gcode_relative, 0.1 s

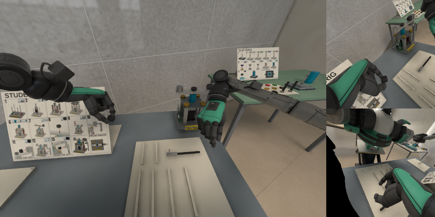R 464 -138 898, -34 -16 -93, -75 64 16, 16, tips 15 25 124, 15 68 126, 6 44 74, -10 41 66, -21 39 60. L 471 232 974, -4 -26 -97, -98 17 -1, 5, tips 15 -33 124, 16 -62 125, 7 -44 65, -10 -41 58, -22 -41 53. Base. Head 6 21. Camera 203 10 1209, 81 10 -57, 10 -99 -3

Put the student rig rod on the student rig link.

T1 G91 G1 X-1.6 Y5.1 Z-2.9 A0.0 B-1.1 C3.9 S15.7
T2 G91 G1 X0.0 Y0.0 Z0.0 A0.0 B0.0 C0.0 S0.0
